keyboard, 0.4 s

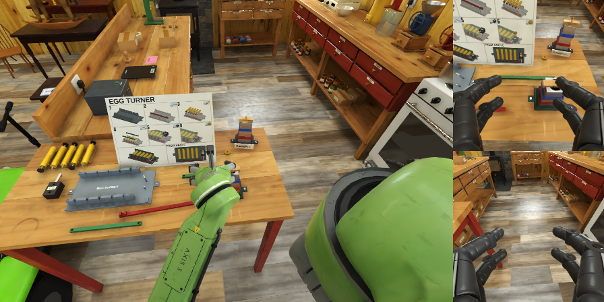R 543 603 482, -5 42 91, 100 0 6, 69, tips 18 -43 146, 18 43 146, -18 43 146, -18 -42 146. L -45 523 407, -9 64 76, 99 1 11, 77, tips 18 47 147, 18 -47 147, -18 -47 146, -18 46 146. Base. Camera 733, 0 73 68, 100 0 0

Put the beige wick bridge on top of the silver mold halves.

L> a24 r9 s22
